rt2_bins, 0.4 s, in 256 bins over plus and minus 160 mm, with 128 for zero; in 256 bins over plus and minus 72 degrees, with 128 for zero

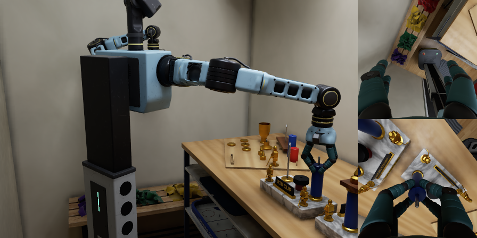R 168 -712 143, 0 -1 -100, -20 98 -1, 6, tips 19 -11 130, 19 11 130, -19 12 130, -19 -11 130. L 369 240 343, 0 0 -100, 0 -100 0, 112, tips 19 66 131, 19 -66 131, -19 -66 131, -19 66 131. Base. Camera -836 -1069 534, 71 67 -23, 68 -73 -1

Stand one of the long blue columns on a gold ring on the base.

0 128 128 127 128 128 128 255 128 128 128 128 129 129 128 129 129 128 127 129 128 128 128 128 128 128 0 128 128 128 128 128 128 128 128 128 128 128 128 128 128 128
